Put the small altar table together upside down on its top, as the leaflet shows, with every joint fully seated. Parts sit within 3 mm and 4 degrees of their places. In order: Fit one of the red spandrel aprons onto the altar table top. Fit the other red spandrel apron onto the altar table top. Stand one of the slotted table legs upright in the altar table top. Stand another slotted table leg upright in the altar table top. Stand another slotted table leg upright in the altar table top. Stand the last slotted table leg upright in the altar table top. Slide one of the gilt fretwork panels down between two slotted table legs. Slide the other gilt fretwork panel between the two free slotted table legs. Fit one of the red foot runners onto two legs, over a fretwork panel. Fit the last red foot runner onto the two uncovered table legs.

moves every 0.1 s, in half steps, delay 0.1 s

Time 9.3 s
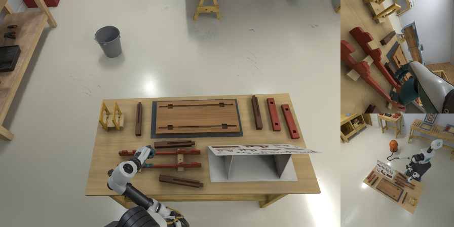C558 R464764348551586506497495600038t515520624i524573625m506573625r490540566l478539560e492760274

R508538497492502493500
R503522498
hold
hold
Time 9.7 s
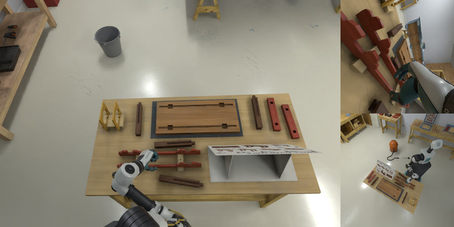C558 R467772347556583501498500600038t515520624i524573625m506573625r490540566l478539560e494759271

hold
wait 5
R496498501
R495498504
hold
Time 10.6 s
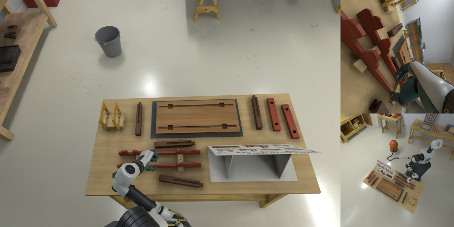C558 R467772347556583501498500600038t515520624i524573625m506573625r490540566l478539560e494759271

R497496500
hold
hold
R503514498t500504500i500495500m500496500
R509530498
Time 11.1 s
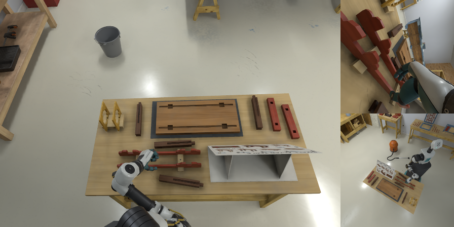C558 R467772347556583501498500600038t515520624i524573625m506573625r490540566l478539560e494759271

R512538499t500504500i500495500m500496500
R512536499t500503500i500495500m500496500
R506528498t500503500i500495500m500496500
R505520496t500503500i500495500m500496500
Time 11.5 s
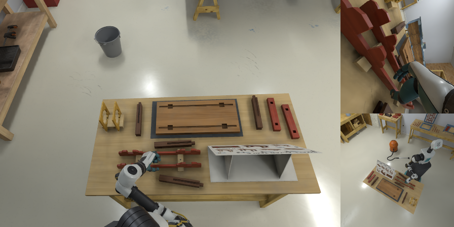C558 R469779347556583501498500600027t515525624i524566625m506568625r490540566l478539560e499758269

R502508499t500503500i500495500m500496500
R500502500t500503500i500495500m500496500
Rt500503500i500495500m500496500
Rt500498500i500494500m500496500
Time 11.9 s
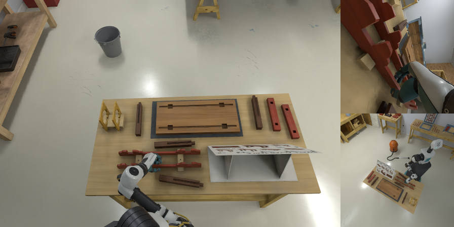C558 R470781347556583501498500600018t515528624i524560626m506563625r490540566l478539560e499758268

Ri500494500m500496500
Ri500494499m500496500
Ri500498499m500496500
Rm500496500
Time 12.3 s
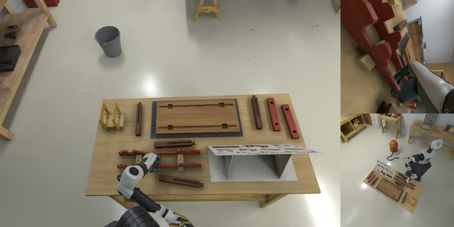C558 R470781347556583501498500600015t515526624i524555626m506559625r490540566l478539560e499758268

Rm500496500
Rm500496500
Ri499500500m500496500
Rt500506499i499498499m500499499r500500499l501500499
